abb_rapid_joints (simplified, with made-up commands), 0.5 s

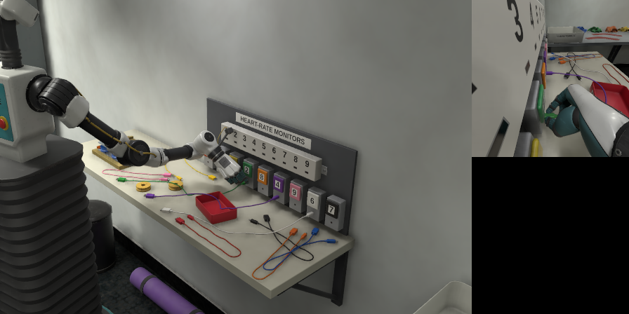R joints 34 20 46 -33 -70 136, 536 -576 919, 50 -33 -80, -57 -82 -2, 0, tips 11 39 123, 16 58 126, 6 45 63, -10 43 56, -22 42 51. Torso joints 445. Base. Camera -1048 -1478 1829, 78 47 -41, 52 -86 1
MoveAbsJ [33.8,20.2,45.7,-33.0,-70.4,136.2], v10, fine, tool0;
g_MoveTo 0.0;
Set_thumb [11.1,39.1,122.7];
Set_index [15.9,58.4,125.6];
Set_middle [6.4,45.1,63.0];
Set_ring [-9.9,43.0,55.8];
Set_little [-21.9,42.1,51.0];
Set_torso [444.6];
Set_base [0.0,0.0,0.0];

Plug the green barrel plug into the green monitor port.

MoveAbsJ [27.9,23.2,56.0,-25.8,-69.1,123.1], v100, fine, tool0;
Set_thumb [19.0,66.9,109.3];
Set_index [21.9,26.9,109.3];
Set_middle [6.4,45.1,62.8];
Set_ring [-10.0,43.2,55.6];
Set_little [-21.4,41.7,50.9];
Set_base [0.1,0.0,0.0];
